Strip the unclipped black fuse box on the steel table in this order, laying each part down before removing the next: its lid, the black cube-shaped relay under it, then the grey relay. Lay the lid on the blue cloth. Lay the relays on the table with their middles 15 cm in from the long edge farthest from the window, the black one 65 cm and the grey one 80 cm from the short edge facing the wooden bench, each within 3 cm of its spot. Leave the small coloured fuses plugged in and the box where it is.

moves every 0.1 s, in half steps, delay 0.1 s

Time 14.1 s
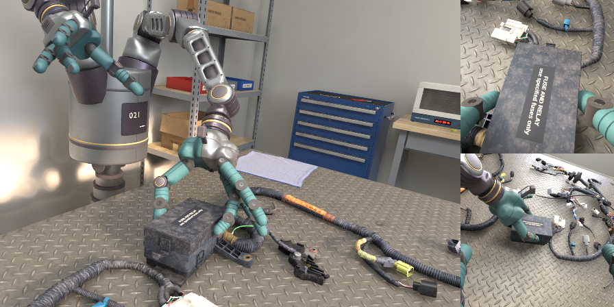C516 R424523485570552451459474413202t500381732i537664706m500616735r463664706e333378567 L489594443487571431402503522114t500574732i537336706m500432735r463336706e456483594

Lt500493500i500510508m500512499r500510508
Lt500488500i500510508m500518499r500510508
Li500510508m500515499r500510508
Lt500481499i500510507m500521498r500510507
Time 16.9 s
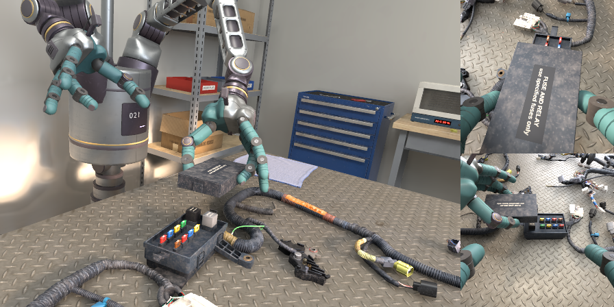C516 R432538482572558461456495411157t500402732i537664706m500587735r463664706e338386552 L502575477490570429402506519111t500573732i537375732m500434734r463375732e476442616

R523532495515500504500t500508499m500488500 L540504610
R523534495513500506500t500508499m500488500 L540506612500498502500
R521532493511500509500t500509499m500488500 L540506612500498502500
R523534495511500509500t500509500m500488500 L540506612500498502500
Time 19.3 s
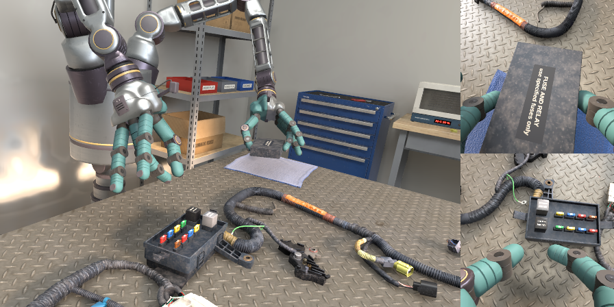C516 R471575466552582477469493405036t500464732i537664707m500529734r463664707e367414523 L549587606506569428401511502111t500573732i537375732m500434734r463375732e511435723

R538512481 L524552573500498500500
R538512483 L523548561
R536510481 L517542550
R530508484 L514538542
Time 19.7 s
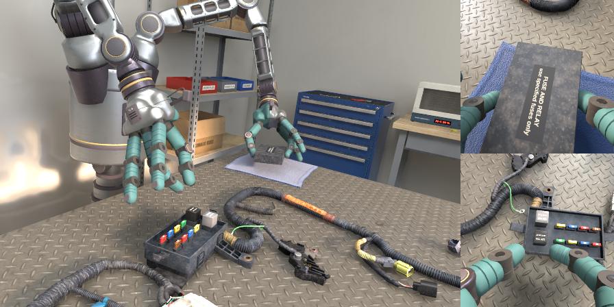C516 R480578462552582477469493405038t500466732i537664707m500531735r463664707e369422518 L554598620506569427401510502111t500573732i537375732m500434734r463375732e512442730

R517504490 L508532531
R505498495 L504524518
L501518508
L501516504
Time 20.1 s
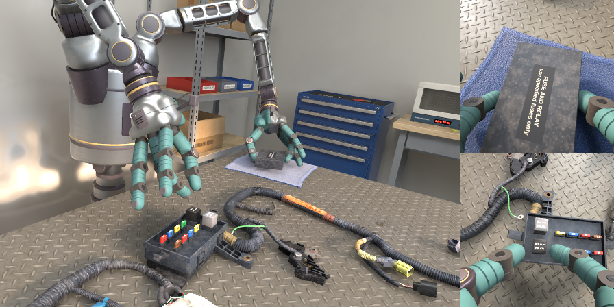C516 R483580460552582477468493405038t500466732i537664707m500532735r463664707e370426515 L556605626506569428401510502111t500573732i537375732m500434734r463375732e514448732

L498510500
hold
L498496502
hold
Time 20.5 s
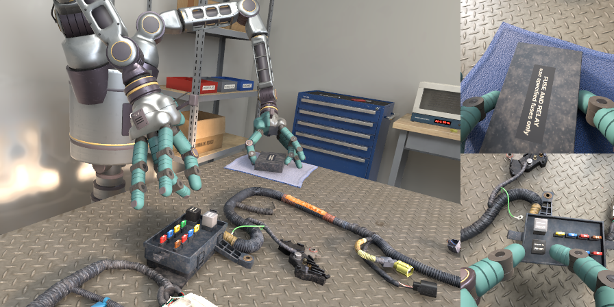C516 R483580460552582476469493405038t500466732i537664707m500532735r463664707e370426516 L556607626507569428401511501111t500573732i537375732m500434734r463375732e514451733

hold
hold
R499496504
R497494505 L500498498
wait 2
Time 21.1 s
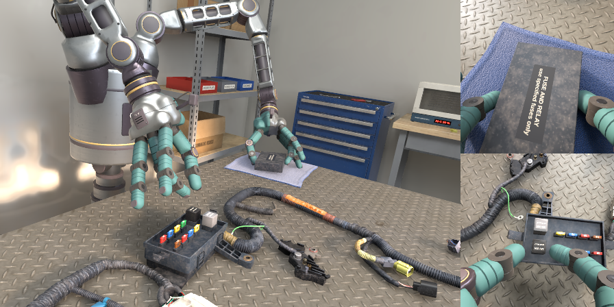C516 R483579460553582476469493405038t500466732i537664707m500532735r463664707e370425516 L557607626507569428401511501111t500573732i537375732m500434734r463375732e514451733

L498496500
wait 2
R498496502 Lt500488501i500497498m500517500r500497498
L498496500t500512505i500481490m500490505r500481490
Lt500533503i500472484m500460503r500473484
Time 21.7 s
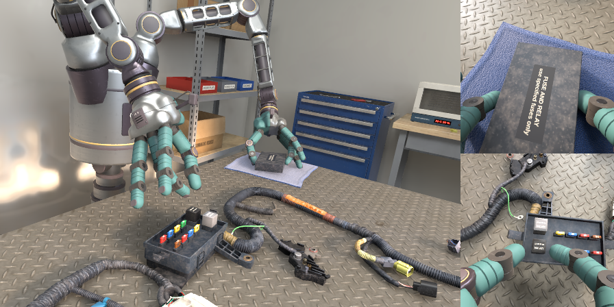C516 R483579460553582476468493405038t500466732i537664707m500532735r463664707e370425516 L557607626507569428401511501111t500573732i537375732m500434735r463375732e514451733

L498494500t500543499i500472482m500451499r500472482
Lt500540494i500479485m500461495r500479485
L496498501t500528492i500486489m500483496r500485488
L496494503t500518492
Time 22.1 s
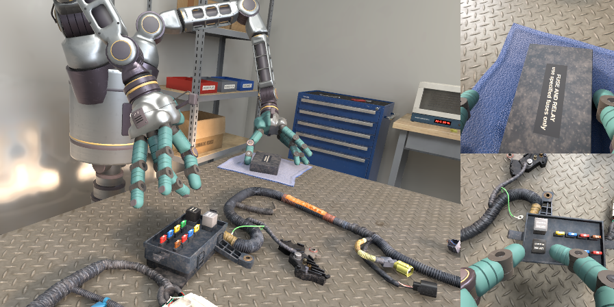C516 R483579460553582476468493405038t500466732i537664707m500532735r463664707e370425516 L557606625506569428401510501195t500611734i537344713m500388736r463344713e514450732

L498488502t500509495
L498474502t500502499e498482486
L498462500t500496503
L498442498t500494504
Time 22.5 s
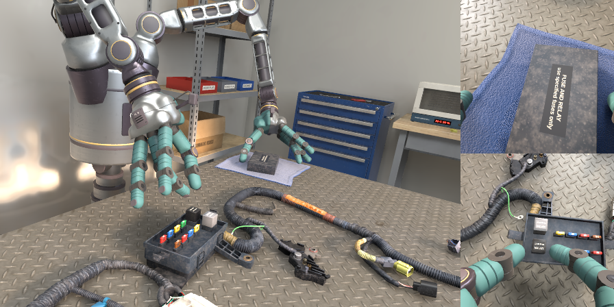C516 R483579460552582476468493405038t500466732i537664707m500532735r463664707e370425516 L557605626507569428401510501202t500626728i537336707m500383735r463336706e514448732

L495428495500502498500
L488420471497506492500
L478426446492512487500
L470444419487516482500t500499500
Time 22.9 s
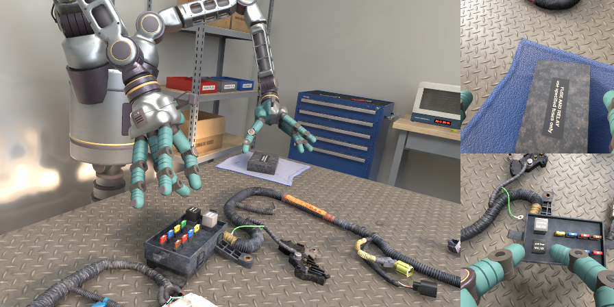C516 R483579460553582476469493405038t500466732i537664707m500532735r463664707e370425516 L556592624508569428401513502202t500620732i537336707m500383735r463336706e510437732

L467460408486518476500
L464468400484520474500
L462468400482520474500e519584538
L464468402482518474500e521598535
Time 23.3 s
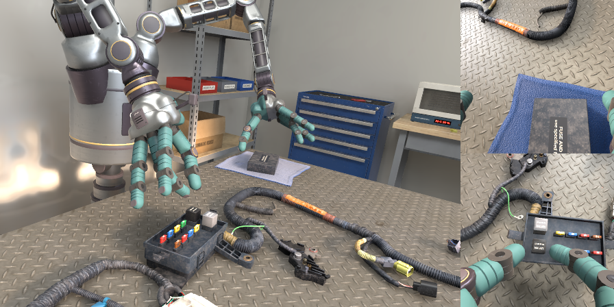C516 R483579460553582476469493405038t500466732i537664707m500532735r463664707e370425516 L550583605508562422405529513202t500619732i537336707m500383735r463336706e510443737

L464468400482518474500e521614533
L464468400482518474500e519630534
L464470402480518475500e517638522
L464468402480518475500e515640508
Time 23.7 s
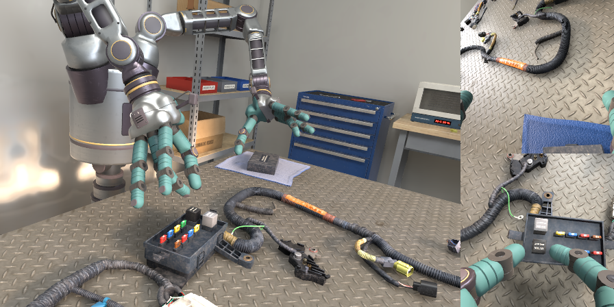C516 R483579460552582476468493405038t500466732i537664707m500532735r463664707e370425516 L543577584507552415415547522202t500619732i537336707m500383735r463336706e514461743

L466468402482518474500e515630490
L466468400482518474500e513616476
L468468400482518474500
L466470400482518474500
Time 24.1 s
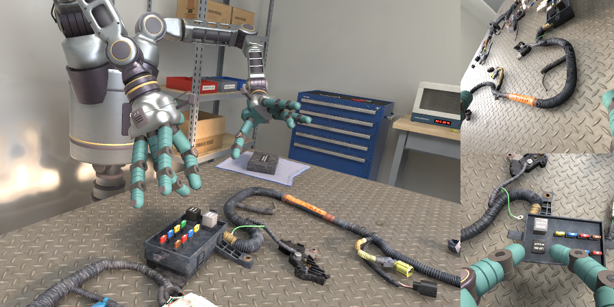C516 R483579460553582476469493405038t500466732i537664707m500532735r463664707e370425516 L536570564503542409428564527202t500619732i537336707m500383735r463336706e517482741

L466468400482516474500
L464470400482516474500
L466468400483516476500
R499496504 L466468400484518476500
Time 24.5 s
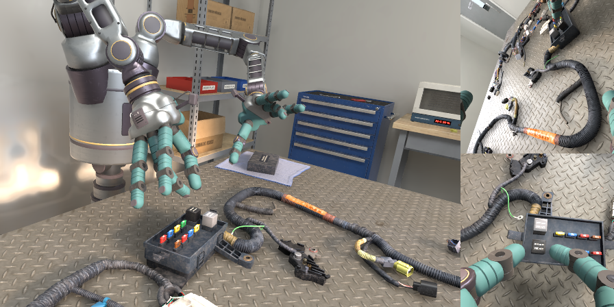C516 R483579460553582476468493405038t500466732i537664707m500532735r463664707e371425516 L529564543497532405445579528202t500619732i537336707m500383735r463336706e520494728

L466470400484518474500e512510397
L465470398484518474500
L465470398484516474500
L466468400484516474500
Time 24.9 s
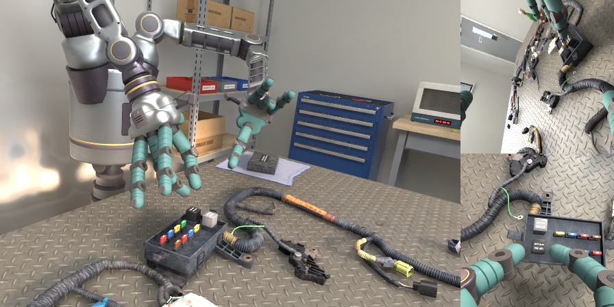C516 R483579460553582476468493405038t500466732i537664707m500532735r463664707e371425517 L522558522488522403464590525202t500619732i537336707m500383735r463336706e523494708

L466468400486516474500
L466470400486516476500e490498382
Re505508495 L465474398487514478500e485498381
R499498504 L465482396489512479500e476508384
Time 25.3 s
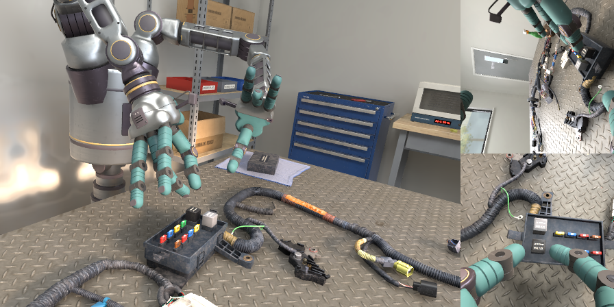C516 R483579460553582476468493405038t500466732i537664707m500532735r463664707e370425517 L516552501479515403485597519202t500619732i537336707m500383735r463336706e522493687

L465482396490510483500e469514383
L463492396492508485500
L461498396494504489500
L463502398497502492500
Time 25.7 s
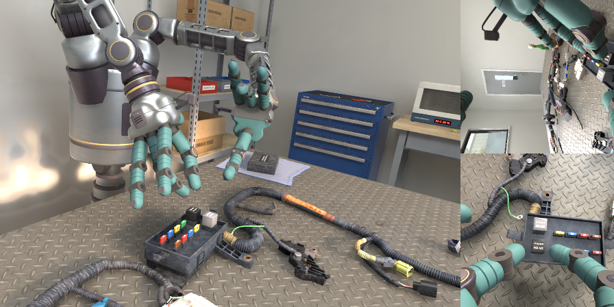C516 R483579460553582476468493405038t500466732i537664707m500532735r463664707e371424517 L509549480471511405499599512202t500619732i537336707m500383735r463336706e517493663

L467508406497500494500
L470510417
L474512431
L481508448
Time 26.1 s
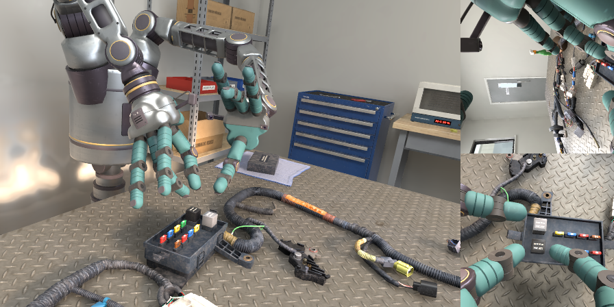C516 R483579460553582476468493405038t500466732i537664707m500532735r463664707e371424517 L502551460468510406503599510202t500619732i537336707m500383735r463336706e507497642

L485506464
L491502481
hold
hold
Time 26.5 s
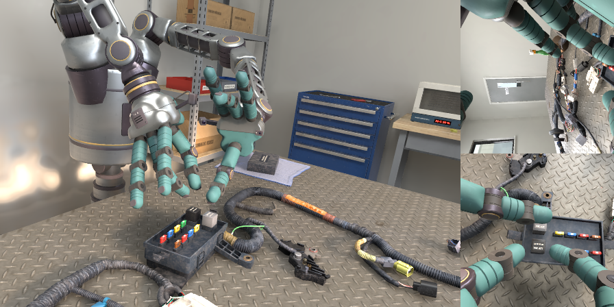C516 R483579460553582476468493405038t500466732i537664707m500532735r463664707e371424517 L499553451469510406503599510202t500619732i537336707m500383735r463336706e501500634

hold
hold
hold
hold
L501496506
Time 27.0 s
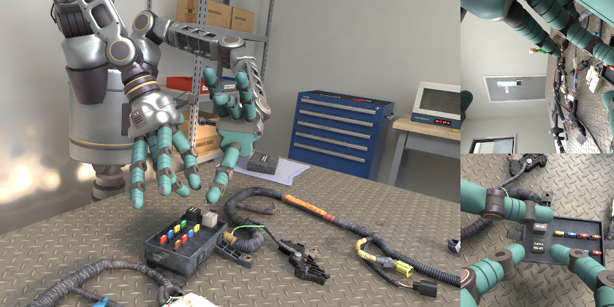C516 R483579460553582476468493405038t500466732i537664707m500532735r463664707e371424517 L499553451470510405503599510202t500619732i537336707m500383735r463336706e502500634

hold
hold
hold
R504508499 L496508503
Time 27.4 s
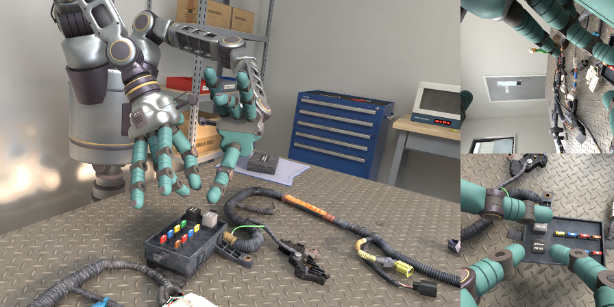C516 R483579460553582476469493405038t500466732i537664707m500532735r463664707e371424517 L499553451470510405503599510202t500619732i537336707m500383735r463336706e502500635

R509520495 L497520505
R515536492500498500500 L499530504
R516542488 L501528504
R513538490 L499522504
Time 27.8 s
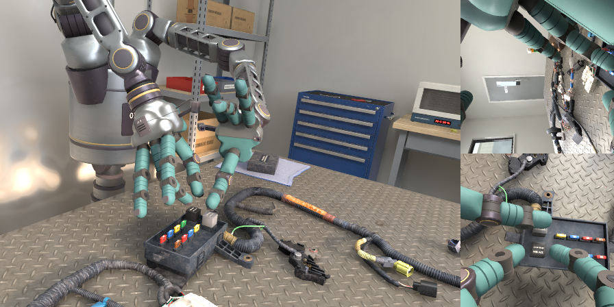C516 R485585458552582477469493405038t500466732i537664707m500532735r463664707e372429514 L499558451470511405503599510202t500619732i537336707m500383735r463336706e501503634

R510530497498498498500 L497518505
R504524499 L501518504500498500500
R504518501 L499522504
R502510502 L498526502t500503499
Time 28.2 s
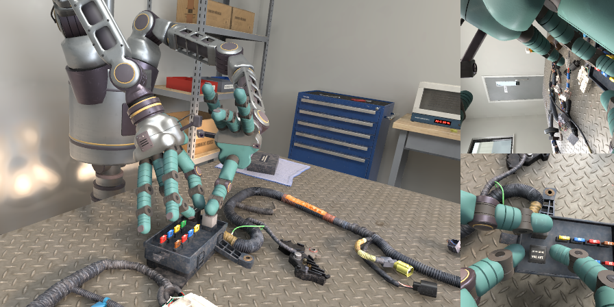C516 R487592457553582478471493405038t500466732i537664707m500532735r463664707e375436512 L499562451470510405503599510202t500616733i537336707m500383735r463336706e500507633

L498530500t500507498
L498524498t500512496
Lt500517494
L495516497t500521492
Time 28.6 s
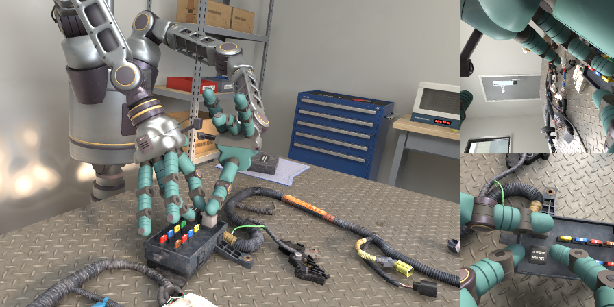C516 R487593457553582477470493405038t500466732i537664707m500532735r463664707e378436512 L500564452470512405503599512194t500606737i537336707m500383735r463336706e499507633

Lt500524490
Lt500526489
R500498502t500505500m500495500 Lt500529487
R500500502 L496520499t500531486
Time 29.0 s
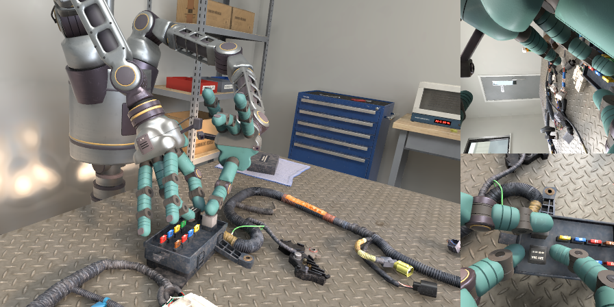C516 R487593457553582477470493405037t500466732i537664707m500532735r463664707e378436512 L499564452470512405503599512195t500607737i537336707m500383735r463336706e499507633

R500502502t500505500m500495500 L498524498t500532485
R500504502t500505500m500495500 Lt500534484
R500504502t500505500m500495500 L498528498t500535483
R500504502t500505500m500499500 Lt500537482
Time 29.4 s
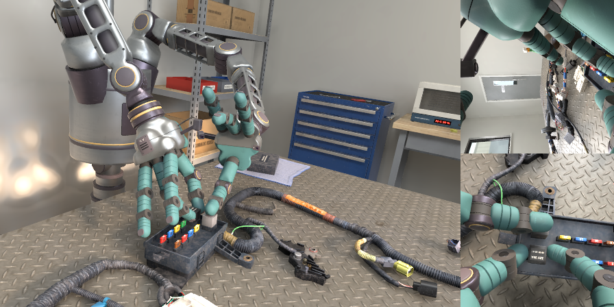C516 R487593457553582477470493405026t500472732i537664707m500526735r463664707e379437512 L499563452470512405503599512198t500609735i537336707m500383735r463336706e499507632

R500504502t500506498i500499501m500489496r500499501 L496530501t500538481
Rt500519492i500495505m500468486r500495504
Rt500532484i500490508m500449472r500490508
Rt500535482i500488509m500444468r500490508
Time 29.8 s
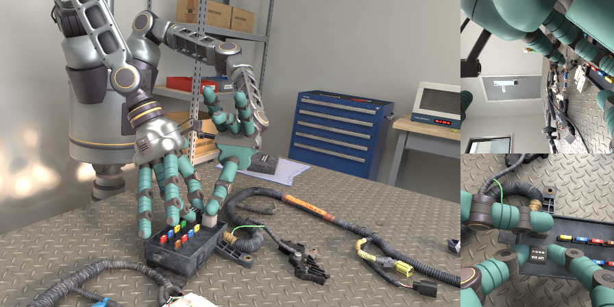C516 R487594457553581477470493405022t500475731i537662709m500525734r463661710e379437512 L499563452470511405503599511199t500610734i537336707m500383735r463336706e499507632

Rt500535482i500488509r500490508 L498532500t500538481
R498500502t500535483i500494504r500490507
R499498506498500502500i500498501r500489507
R501490506495500505500i500501499r500489507
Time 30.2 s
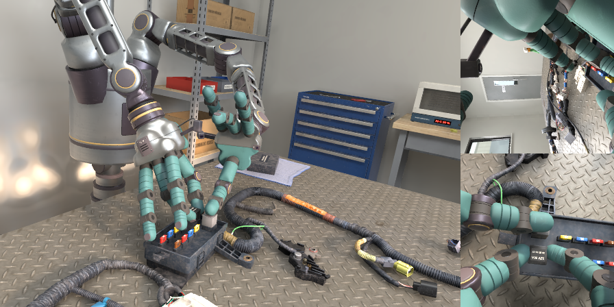C516 R487594457553581477470493405021t500475731i537640725m500524734r463648720e380437513 L499563452470511405502599511199t500611734i537336707m500383735r463336706e499507632

R501484508491496505500i500503498r500489507
R501478508487492506500r500489506 L498532502t500538481
R501474506485486506500r500489506
R501472506483480506500r500491504 L496532503
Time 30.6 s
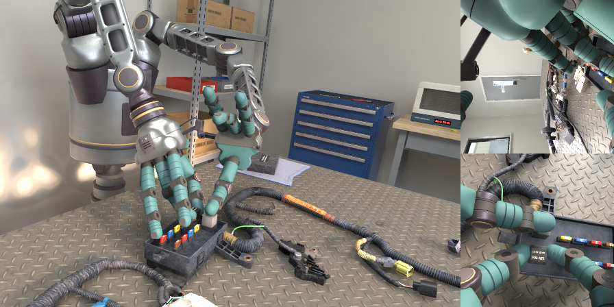C516 R487594457552581474473486405021t500475731i537637727m500524734r463634728e394430521 L499563451470512405502599512199t500611734i537336707m500383735r463336706e499507632

R499472506489478506500r500492504 Lt500539481
R499472504494482503500 L496532501
R497474505498486500500e432510465 Lt500539480
R499474504498486498500e424516462 L496534503
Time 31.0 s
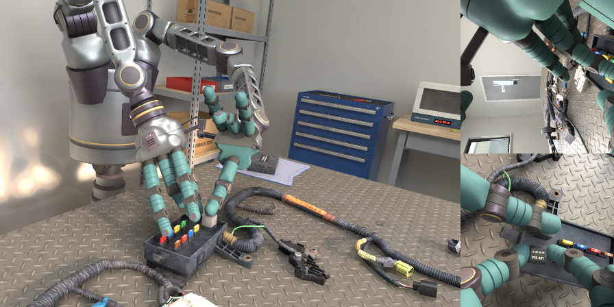C516 R487593458552582476486480403021t500475731i537638727m500524734r463626732e395430521 L499563451470512405502599512200t500611735i537336707m500383735r463336706e499507632

R497480508500494498500e406528453 Lt500539479
R499476506500504498500e396540450 Lt500540479
R501474504499512496500e407542459 Lt500541479
R501472504497514494500e427536470 Lt500541479
